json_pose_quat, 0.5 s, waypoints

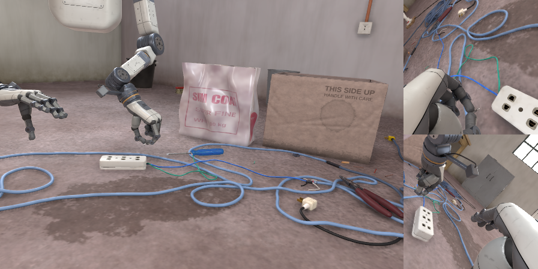R 422 -61 121, 29 53 -80, 28 75 60, 96, tips 15 -12 123, 21 106 124, 4 106 125, -13 107 122, -28 104 102. L 397 210 54, 3 5 -100, -55 -83 -6, 0, tips 17 -37 106, 20 -52 108, 7 -44 64, -10 -42 57, -22 -41 52. Camera 1246 157 329, -93 25 -26, 24 97 7
{"right": {"position": [0.422, -0.061, 0.121], "rotation": [0.095, 0.181, 0.931, 0.302], "gripper": 0.096, "thumb": [0.015, -0.012, 0.123], "index": [0.021, 0.106, 0.124], "middle": [0.004, 0.106, 0.125], "ring": [-0.013, 0.107, 0.122], "little": [-0.028, 0.104, 0.102]}, "left": {"position": [0.397, 0.210, 0.054], "rotation": [0.030, -0.957, 0.289, -0.008], "gripper": 0.000, "thumb": [0.017, -0.037, 0.106], "index": [0.020, -0.052, 0.108], "middle": [0.007, -0.044, 0.064], "ring": [-0.010, -0.042, 0.057], "little": [-0.022, -0.041, 0.052]}}

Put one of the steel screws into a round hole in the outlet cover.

{"left": {"position": [0.407, 0.202, 0.053], "rotation": [0.074, -0.891, 0.447, 0.027], "thumb": [0.018, -0.040, 0.105], "index": [0.020, -0.048, 0.105], "little": [-0.021, -0.041, 0.052]}}
